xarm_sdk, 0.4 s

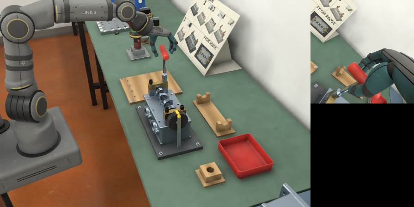R 542 -30 250, 13 -1 -99, 97 -20 13, 40, tips 12 12 105, 20 65 105, 5 65 105. Base. Camera 54 -957 784, 35 73 -59, 89 -46 -4
arm.set_servo_cartesian([542.1, -29.6, 250.2, 172.8, -1.0, 78.3])
arm.set_gripper_position(426)
arm.move_thumb(12.3, 12.0, 104.5)
arm.move_index(20.1, 65.2, 105.2)
arm.move_middle(5.2, 64.8, 105.4)
base.move(0.0, 0.0, 0.0)

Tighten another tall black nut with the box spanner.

arm.set_servo_cartesian([536.6, -39.6, 242.8, 179.7, 0.2, 70.6])
arm.set_gripper_position(396)
arm.move_thumb(12.4, 14.7, 104.5)
arm.move_index(20.2, 64.6, 105.3)
arm.move_middle(5.1, 65.0, 105.5)
base.move(-0.1, 0.0, 0.0)
